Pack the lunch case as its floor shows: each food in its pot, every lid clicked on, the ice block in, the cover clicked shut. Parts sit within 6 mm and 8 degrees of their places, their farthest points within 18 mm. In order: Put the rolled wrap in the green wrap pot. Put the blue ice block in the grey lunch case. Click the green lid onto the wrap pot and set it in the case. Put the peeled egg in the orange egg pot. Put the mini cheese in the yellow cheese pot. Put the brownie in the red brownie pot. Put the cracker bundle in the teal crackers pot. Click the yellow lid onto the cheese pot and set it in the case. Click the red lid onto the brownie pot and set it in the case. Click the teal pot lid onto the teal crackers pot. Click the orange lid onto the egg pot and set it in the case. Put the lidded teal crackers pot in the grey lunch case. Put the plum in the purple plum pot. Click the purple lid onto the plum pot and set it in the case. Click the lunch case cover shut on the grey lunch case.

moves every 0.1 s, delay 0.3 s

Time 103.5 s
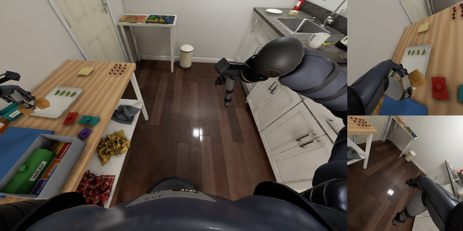C555 R548581334500600500494500600096t515488623i521606624m504606625r487607622l472604602e623559290 L332605337500600500561500420033t515478624i524430626m507430625r490458558l478459552e363551239

B568506574
B567505572
B564505568
B561505564
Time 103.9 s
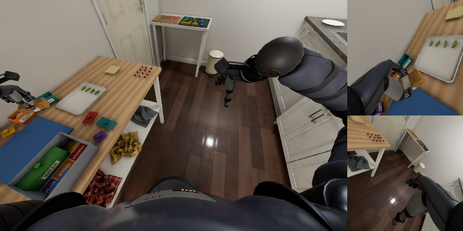C555 R548581334500600500494500600096t515488623i521606624m504606625r487607622l472604602e623559290 L332605337500600500561500420033t515478624i524430626m507430625r490458558l478459552e362551238

B557504559
B551504551
L501499500 B544503545
B537503537
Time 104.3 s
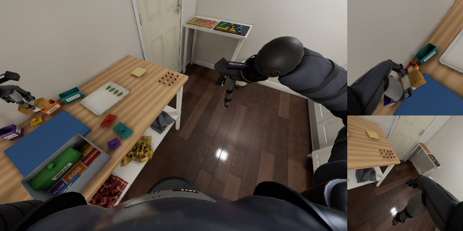C555 R548581334500600500494500600096t515488623i521606624m504606625r487607622l472604602e623559289 L332605337500600500560500420033t515478624i524430626m507430625r490458558l478459552e363551238

R501499497 B529502527
B520502518
L502498499 B510502509
R502499497 L502498499
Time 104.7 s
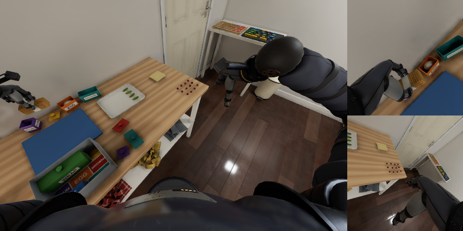C555 R548581334500600500494500600096t515488623i521606624m504606625r487607622l472604602e624559289 L332606337500600500560500420033t515478624i524430626m507430625r490458558l478459552e363551238

hold
hold
hold
hold
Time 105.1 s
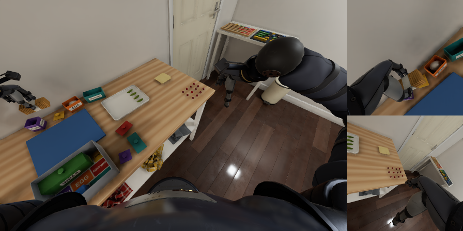C555 R548581334500600500494500600096t515488623i521606624m504606625r487607622l472604602e624559289 L332606337500600500560500420033t515478624i524430626m507430625r490458558l478459552e363551239

hold
hold
hold
hold
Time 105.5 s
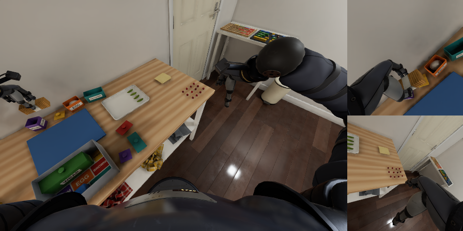C555 R548581334500600500494500600096t515488623i521606624m504606625r487607622l472604602e624559289 L332606337500600500560500420033t515478624i524430626m507430625r490458558l478459552e363551239

hold
L506502507 B500500500
L513503515500501500500
L521505525500502500500
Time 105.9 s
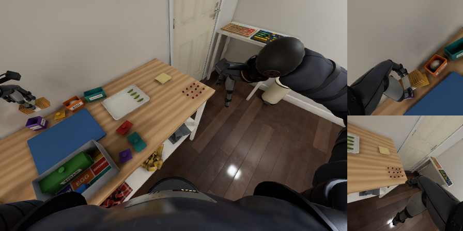C555 R548581334500600500494500600096t515488623i521606624m504606625r487607622l472604602e624559289 L332605338500600500560500420033t515478624i524430626m507430625r490458558l478459552e363551239

L527507532500502500500
L530508535500502500500
L530508536500502500500
L530508535500502500500
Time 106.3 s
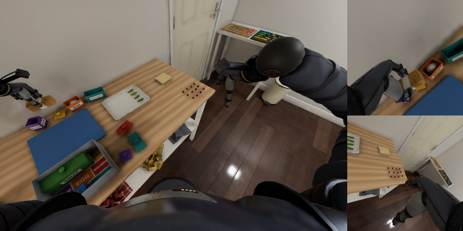C555 R548581334500600500494500600096t515488623i521606624m504606625r487607622l472604602e624559290 L337607344500600500559500419033t515478624i524430626m507430625r490458558l478459552e363551245

L530508535500502500500
L530508535500503500500e514500535
L530508535e516500535
L530508535501502500500e519502535
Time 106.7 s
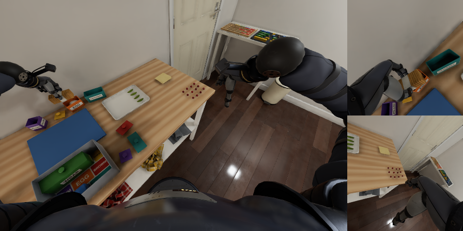C555 R548581334500600500494500600096t515488623i521606624m504606625r487607622l472604602e624559289 L350611360500600500557499418033t515478624i524430626m507430625r490458558l478459552e367551260

L529508534501502500500
L523509527500502500500
L515509518
L508506509
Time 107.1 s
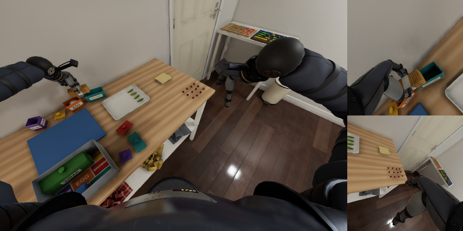C555 R548581334500600500494500600096t515488623i521606624m504606625r487607622l472604602e624559289 L364615376501600500554499416033t515478624i524430626m507430625r490458558l478459552e374552276

L503503503
hold
hold
hold
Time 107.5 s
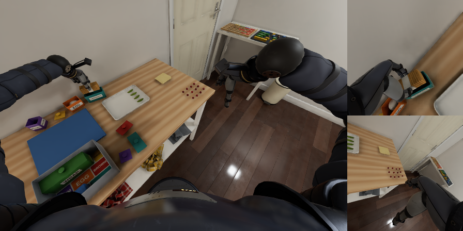C555 R548581334500600500494500600096t515488623i521606624m504606625r487607622l472604602e624559289 L371619385501600499552499415033t515478624i524430626m507430625r490458558l478459552e380554285

L500506500
L500512499500501500500
L500514499
L499512500
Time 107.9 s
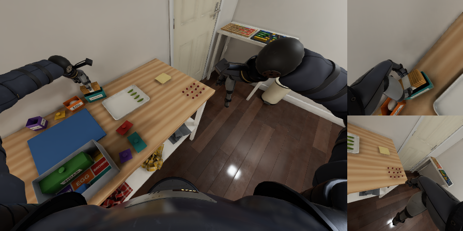C555 R548581334500600500494500600096t515488623i521606624m504606625r487607622l472604602e624560289 L371619385501600500552499415033t515478624i524430626m507430625r490458558l478459552e381554285

L500509500501500501500
L500506499
L500503499
hold
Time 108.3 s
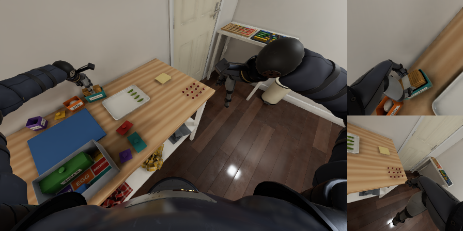C555 R548581334500600500494500600096t515488623i521606624m504606625r487607622l472604602e624559289 L371625385500600500551499414033t515478624i524430626m507430625r490458558l478459552e381557285

hold
Lt501495499i499504499
L501500500t500498500i500501500m500501500
Lt500501500i500499500m500499500
L500500500t500502500i500497500m500497500
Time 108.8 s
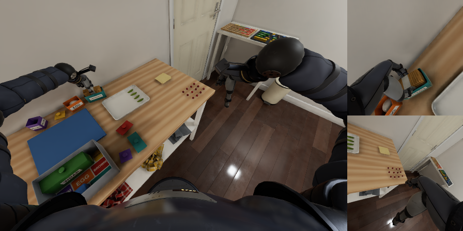C555 R548581334500600500494500600096t515488623i521606624m504606625r487607622l472604602e624559289 L371626385500600500551500414033t515478624i524430626m507430625r490458558l478459552e381557285

Lt500503500i500496500m500496500
L500500500t500504500i500496500m500496500
Lt500502500i500495500m500497500r500500502l500500502
Li500497500m500498500r500502503
L500499499t500495500i500506500m500504500r500501508l501502507
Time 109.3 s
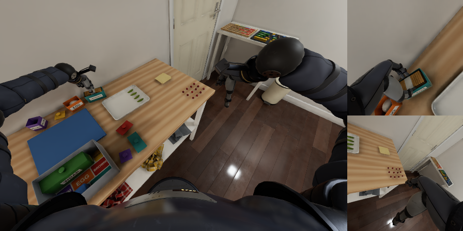C555 R548581334500600500494500600096t515488623i521606624m504606625r487607622l472604602e624559289 L371626385500600500551500414039t515481624i524428626m507427625r490458558l478459552e381558285

L499492498500498500500t500494500i500506500r500501507
L495485496500496500500i500506500m500505500
L485484487500491500500t500499500m500501500
L475487477500486500500t500496499i499504499m500502499r500500499l500500499e486489482
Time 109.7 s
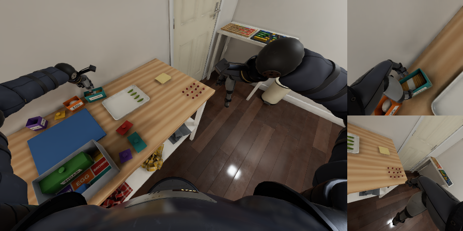C555 R548581334500600500494500600096t515488623i521606624m504606625r487607622l472604602e624559289 L371626385500600500551500414042t515482624i524425626m507425625r490460562l478460555e381558285

L470492472500484500500t500498500i499500500m500502500r499500500l500500501e486491481
L470496471500483500500t500498500i500501500l500499500e487495481
L470499471500483499500t500495500i500502500m500503500r500500497l500499498
L470501471499484500500t500500501i500499500m500500501r501500500l501500500
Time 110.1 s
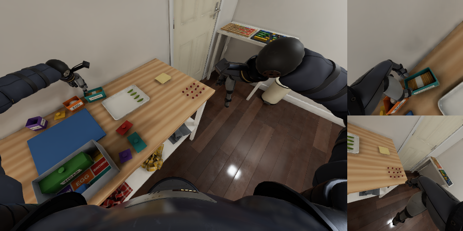C555 R548581334500600500494500600096t515488623i521606624m504606625r487607622l472604602e624559289 L365620379500600501562501422032t515477624i524431625m507429625r490460566l479461559e377553280

L470501472499484500500m500499500r500500501l500501501
L470502472500484500500t500503500r500500502
L470504472500484500500
L470508473500484500500
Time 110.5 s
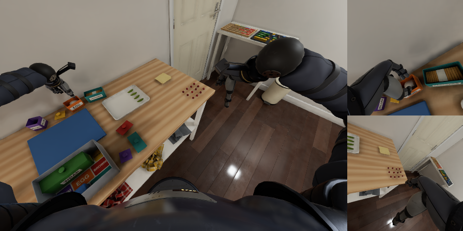C555 R548581334500600500494500600096t515488623i521606624m504606625r487607622l472604602e624560289 L351619366500600500580500440026t515473624i523433625m507432625r490460564l479460558e372553272

L472515475500483500500
L476520478499484500500
L484521485499487500500
L493519493500491500500
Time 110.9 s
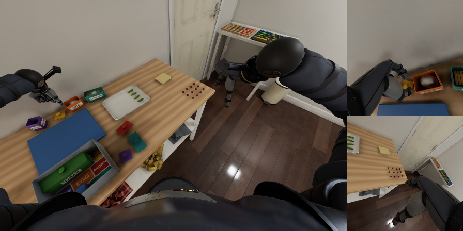C555 R548581334500600500494500600096t515488623i521606624m504606625r487607622l472604602e624560289 L338621354500600501593500462030t515476624i523431625m507430625r490460566l478461560e369553265

L498512498500495501500e503501506
L500505500
hold
L500500499
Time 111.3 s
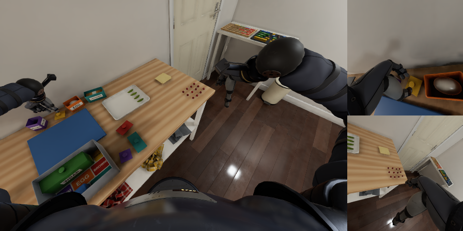C555 R548581334500600500494500600096t515488623i521606624m504606625r487607622l472604602e624559289 L331630346500600500598500481030t515476624i523431625m507430625r490460566l478461560e369556265

hold
hold
hold
L501505500
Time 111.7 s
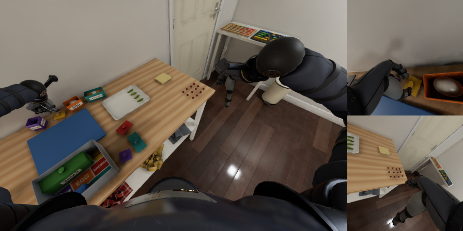C555 R548581334500600500494500600096t515488623i521606624m504606625r487607622l472604602e624559289 L331631346499600500599501483030t515476624i523431625m507430625r490460566l478461560e370556267

L501511500500501499500
L500512500
L500511500
L500508500
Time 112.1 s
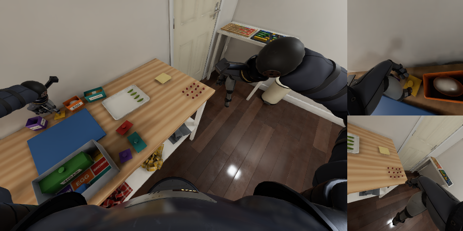C555 R548581334500600500494500600096t515488623i521606624m504606625r487607622l472604602e624559289 L331633346500600500598500483030t515476624i523431625m507430625r490460566l478461560e370556267

L500505500500501500500
L500503500
hold
hold
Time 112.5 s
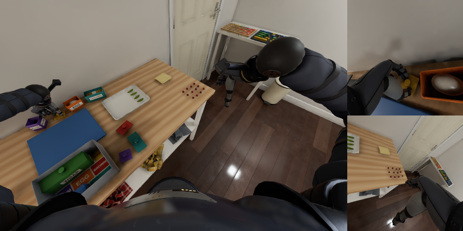C555 R548581334500600500494500600096t515488623i521606624m504606625r487607622l472604602e624559289 L331637346500600500598500482030t515476624i523431625m507430625r490460566l478461560e370558268

L501501500t500495500i500505500m500504500
hold
Li500506500m500504500
L500502500t500501500i500506500m500505500
Li500506500
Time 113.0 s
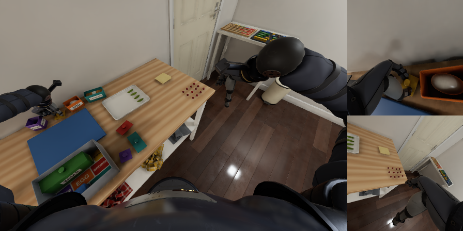C555 R548581334500600500494500600096t515488623i521606624m504606625r487607622l472604602e624559289 L331638346500600500598500481026t515474624i523432626m507432625r490460566l478461560e370558268

Li500506500m500505500
Li500506499m500505500
Li500506500m500505500
Li500506500m500505500
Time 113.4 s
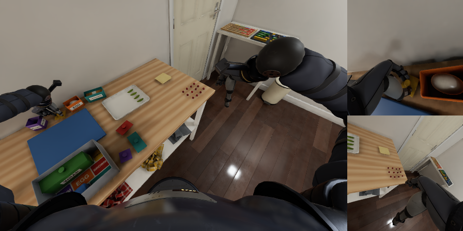C555 R548581334500600500494500600096t515488623i521606624m504606625r487607622l472604602e624559290 L331638347500600500598500481020t515474624i524439626m507438625r490460566l478461560e370559268

Li500499500m500505500
Lm500505500
Lt500496499i500503499m500501499
Lt501491499i499507499m500501499r500500498l501500499
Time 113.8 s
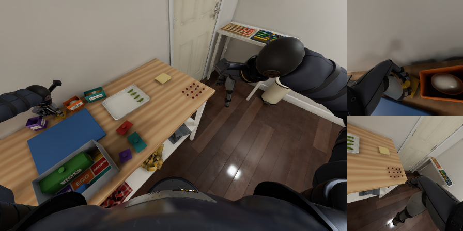C555 R548581334500600500494500600096t515488623i521606624m504606625r487607622l472604602e624559290 L331638347500600500598500481016t515475624i524445626m507444625r490460566l478461560e370559268

Lt501488497i499508498m499503498r500500497l501500497
L500502500500500500500t501488498i499506498r500500497
Li499507498m499505498r500500497l501500497
Lm500504499r500500497l501499497
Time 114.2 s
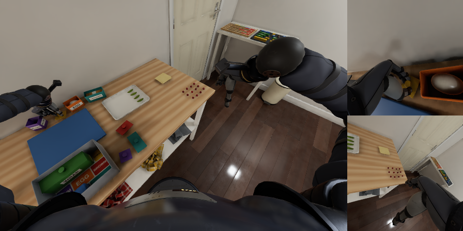C555 R548581334500600500494500600096t515488623i521606624m504606625r487607622l472604602e624559290 L331638347500600500598500481014t515475625i524445626m507445625r490460565l479461559e370559268

Lm500503499r500500497
hold
Li498506498r500499497l500500498
L500500500
